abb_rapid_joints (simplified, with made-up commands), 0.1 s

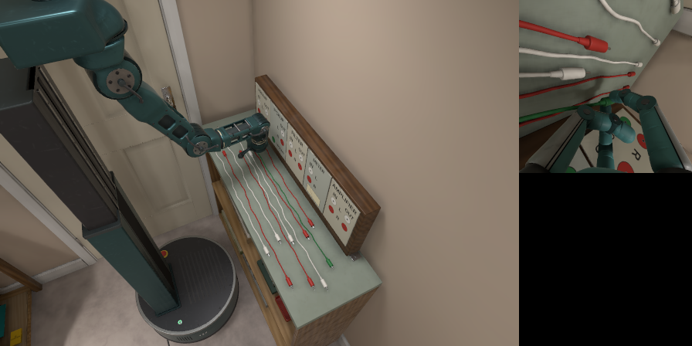R joints -12 20 64 9 -81 -70, 497 211 893, 12 75 -65, 11 64 76, 21, tips 0 30 106, 13 8 152, -10 6 151. Torso joints 836. Base. Camera 151 -727 1864, 23 59 -77, 92 -39 -2
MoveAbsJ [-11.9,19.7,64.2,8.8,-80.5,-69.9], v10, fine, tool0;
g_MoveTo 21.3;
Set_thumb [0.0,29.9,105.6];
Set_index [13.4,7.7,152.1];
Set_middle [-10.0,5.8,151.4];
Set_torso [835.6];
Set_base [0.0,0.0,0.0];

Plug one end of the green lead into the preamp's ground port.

MoveAbsJ [-15.8,13.1,76.8,7.4,-84.3,-52.8], v600, fine, tool0;
g_MoveTo 6.6;
Set_thumb [0.0,29.8,105.7];
Set_index [-1.6,-0.5,143.5];
Set_middle [4.2,-2.7,143.1];
Set_base [-0.2,0.0,0.0];
